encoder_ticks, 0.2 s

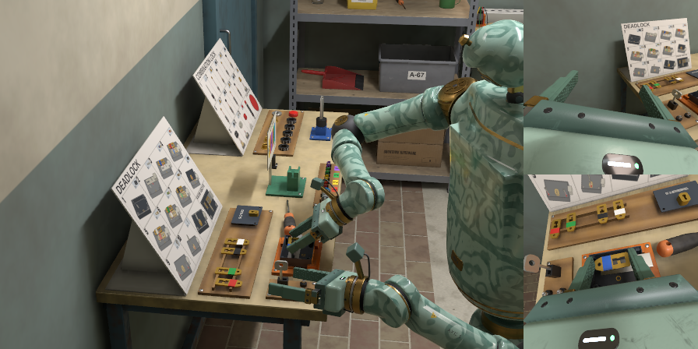R joints 69 38 -93 123 52 -121 -37, 492 -173 48, 74 -22 -63, -28 -96 1, 60. L joints 19 23 -7 114 66 -45 152, 579 178 178, 83 -56 -7, -55 -78 -30, 110. Torso joints 323. Base. Camera 812 1299 966, -15 -89 -44, -99 17 -1
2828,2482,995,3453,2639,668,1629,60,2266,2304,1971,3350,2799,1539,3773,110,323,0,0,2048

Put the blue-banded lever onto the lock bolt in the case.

2818,2470,999,3442,2653,642,1649,50,2266,2305,1971,3350,2800,1540,3772,110,324,0,0,2048
